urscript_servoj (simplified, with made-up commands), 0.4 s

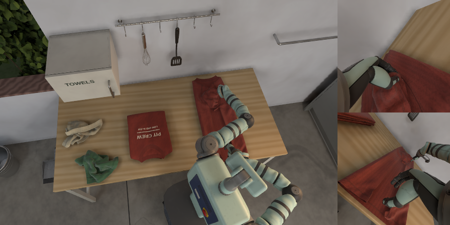R joints 97 7 -83 108 71 -68 74, 254 212 902, 0 0 -100, 23 97 0, 40, tips 12 13 105, 18 66 105, 3 66 105. L joints 90 24 125 83 -50 -47 -25, 448 653 839, 0 0 -100, -40 -92 0, 0, tips 13 -38 101, 17 -49 105, 3 -47 103. Torso joints 222. Base. Camera -269 -76 2335, 18 43 -89, 92 -38 0
right: servoj([1.6912, 0.1185, -1.4573, 1.8935, 1.2328, -1.1853, 1.2903])
right: rq_move(128)
right: set_thumb([0.012, 0.013, 0.105])
right: set_index([0.018, 0.066, 0.105])
right: set_middle([0.003, 0.066, 0.105])
left: servoj([1.5672, 0.4125, 2.1805, 1.4453, -0.8766, -0.8117, -0.4405])
left: rq_move(255)
left: set_thumb([0.013, -0.038, 0.101])
left: set_index([0.017, -0.049, 0.105])
left: set_middle([0.003, -0.047, 0.103])
set_torso([0.222])
set_base([0.000, 0.000, 0.0000])

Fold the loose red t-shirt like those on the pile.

right: rq_move(127)
left: servoj([1.5493, 0.4376, 2.1704, 1.3507, -0.9540, -0.7919, -0.3484])
left: set_thumb([0.017, -0.064, 0.086])
left: set_index([0.016, -0.025, 0.093])
left: set_middle([0.004, -0.039, 0.100])
